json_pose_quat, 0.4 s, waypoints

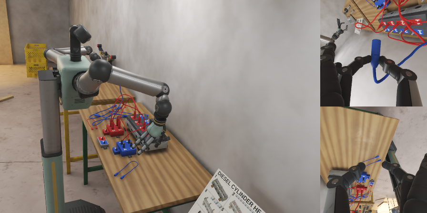R 322 -580 333, -6 20 -98, -97 -25 1, 33, tips 0 -26 145, 23 100 131, 0 25 146, -23 102 129. L 346 362 420, 26 -88 -39, 65 46 -60, 10, tips 0 18 143, 23 -81 144, 0 -10 145, -23 -77 145. Base. Camera -190 -1624 1026, 42 82 -38, 90 -42 9
{"right": {"position": [0.322, -0.580, 0.333], "rotation": [0.063, -0.785, 0.610, 0.086], "gripper": 0.033, "thumb": [0.000, -0.026, 0.145], "index": [0.023, 0.100, 0.131], "middle": [0.000, 0.025, 0.146], "ring": [-0.023, 0.102, 0.129]}, "left": {"position": [0.346, 0.362, 0.420], "rotation": [0.298, 0.235, 0.801, -0.463], "gripper": 0.010, "thumb": [0.000, 0.018, 0.143], "index": [0.023, -0.081, 0.144], "middle": [0.000, -0.010, 0.145], "ring": [-0.023, -0.077, 0.145]}, "base": [0.000, 0.000, 0.000]}

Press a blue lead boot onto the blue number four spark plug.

{"right": {"position": [0.322, -0.580, 0.332], "gripper": 0.034, "thumb": [0.000, -0.027, 0.145], "index": [0.023, 0.104, 0.128], "middle": [0.000, 0.024, 0.146]}, "left": {"position": [0.374, 0.315, 0.553], "rotation": [0.295, 0.186, 0.777, -0.524], "gripper": 0.000, "thumb": [0.000, -0.022, 0.117], "middle": [0.000, 0.041, 0.097], "ring": [-0.023, -0.078, 0.145]}}
